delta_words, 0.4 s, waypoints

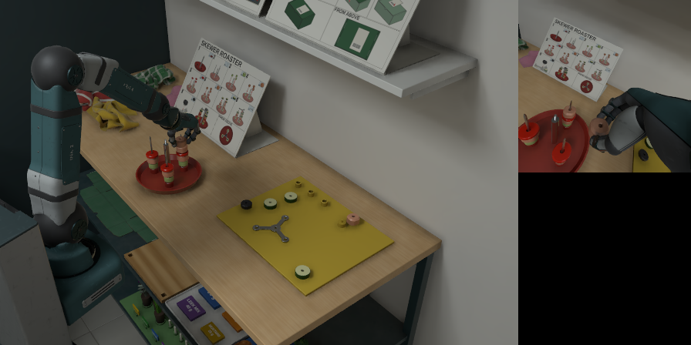R -230 893 1443, -21 94 27, 79 0 61, 27, tips 15 24 124, 24 67 125, 7 67 125. Base. Camera 1081, 0 57 82, 100 0 0

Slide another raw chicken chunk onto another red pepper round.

R left 50 down 17 away 21 ccw 6 close 14t501507498i499496499m500498499 B500500500
